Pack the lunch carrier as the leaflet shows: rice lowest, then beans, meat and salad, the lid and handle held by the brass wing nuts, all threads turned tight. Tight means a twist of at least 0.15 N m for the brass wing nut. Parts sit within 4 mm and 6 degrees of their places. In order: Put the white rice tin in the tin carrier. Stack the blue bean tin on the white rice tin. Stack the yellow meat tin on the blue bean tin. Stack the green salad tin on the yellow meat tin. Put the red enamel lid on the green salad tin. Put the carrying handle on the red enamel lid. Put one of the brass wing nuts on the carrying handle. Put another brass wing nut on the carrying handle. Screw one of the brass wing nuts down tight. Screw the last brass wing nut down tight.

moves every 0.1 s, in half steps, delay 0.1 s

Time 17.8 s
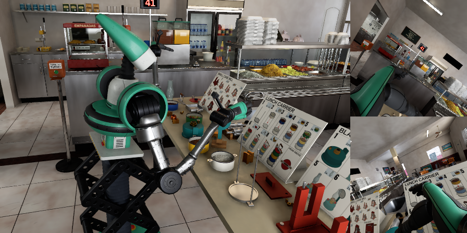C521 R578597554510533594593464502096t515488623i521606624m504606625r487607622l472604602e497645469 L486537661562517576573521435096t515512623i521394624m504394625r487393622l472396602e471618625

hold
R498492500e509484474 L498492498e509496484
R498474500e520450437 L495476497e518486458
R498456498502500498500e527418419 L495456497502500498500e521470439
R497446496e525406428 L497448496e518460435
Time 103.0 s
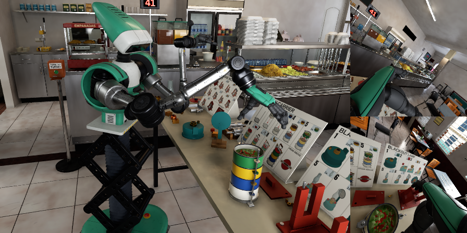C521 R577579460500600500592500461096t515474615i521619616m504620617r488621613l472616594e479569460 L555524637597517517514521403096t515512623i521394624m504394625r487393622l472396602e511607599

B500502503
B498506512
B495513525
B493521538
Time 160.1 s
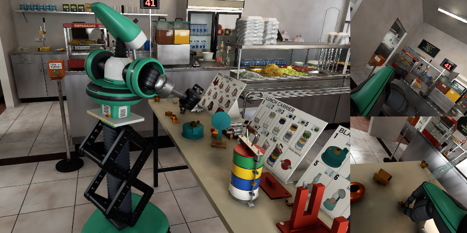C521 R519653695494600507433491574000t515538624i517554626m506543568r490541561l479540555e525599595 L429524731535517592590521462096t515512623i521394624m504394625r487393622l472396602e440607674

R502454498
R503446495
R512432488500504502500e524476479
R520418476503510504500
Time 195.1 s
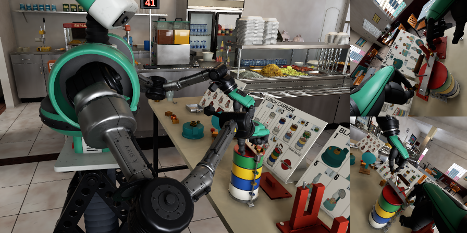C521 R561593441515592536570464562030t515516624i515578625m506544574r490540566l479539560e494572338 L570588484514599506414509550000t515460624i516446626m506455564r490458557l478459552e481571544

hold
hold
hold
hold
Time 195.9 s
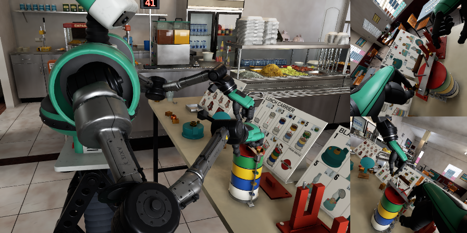C521 R559593441517590541570460559030t515516624i515578625m506544574r490540566l479539560e490572335 L569589484514599506414509550000t515461625i516446625m506455564r490458557l478459552e481572544

L502508500
hold
hold
hold
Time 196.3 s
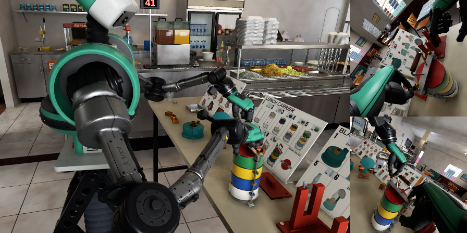C521 R559593441517590541570460559030t515516624i515578625m506544574r490540566l479539560e490572335 L569591484514599506414509550000t515461625i516446625m506455564r490458557l478459552e480573544

hold
L500500502
L502504502
L504504501
L504504499
hold
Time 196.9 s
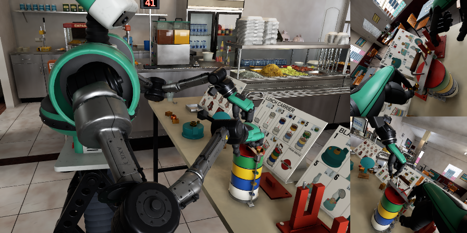C521 R559593441517590541570460559030t515516624i515578625m506544574r490540566l479539560e490572335 L570591484514599506414509550000t515461625i516446625m506455564r490458557l478459552e480573543

L500500498
L498500498
hold
L498502500
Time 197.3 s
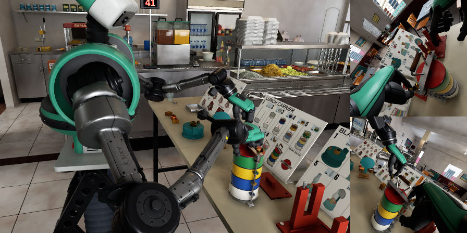C521 R559593441517590541570460559030t515516624i515578625m506544574r490540566l479539560e490572335 L570592484514599506414509550000t515461625i516446625m506455564r490458557l478459552e480573543

L498502502
hold
L501500504
L502500502
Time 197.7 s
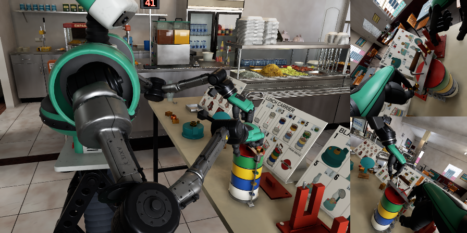C521 R559593441517590541570460559030t515516624i515578625m506544574r490540566l479539560e490572335 L570592484514599506414509550000t515461625i516446625m506455564r490458557l478459552e480573544

L504500499
hold
L502500498
L500500498
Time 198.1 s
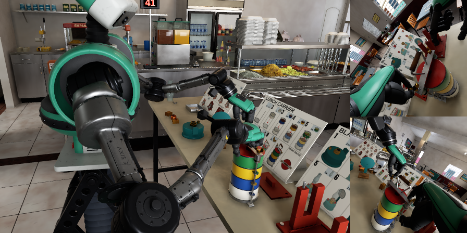C521 R559593441517590541570460559030t515516624i515578625m506544574r490540566l479539560e490572335 L570592484514599506414509550000t515461625i516446625m506455564r490458557l478459552e480573543

L498500498
L496500501
L496502503
hold
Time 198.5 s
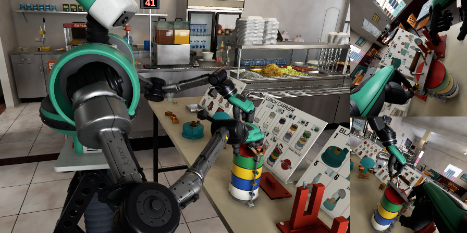C521 R559593441517590541570460559030t515516624i515578625m506544574r490540566l479539560e490572335 L570592484514599506414509550000t515461625i516446625m506455564r490458557l478459552e480573543

L500500502
L502500502
L504500501
L502500498t500492498
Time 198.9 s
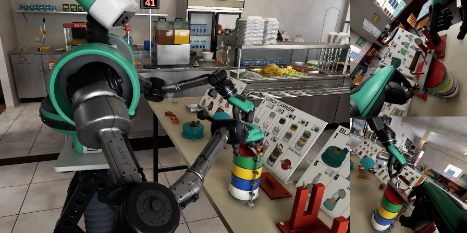C521 R559593441517590541570460559030t515516624i515578625m506544574r490540566l479539560e490572335 L570593484514599506414509550000t515461625i516446625m506455564r490458557l478459552e480573543

L499500496
L497502496
hold
L498502500
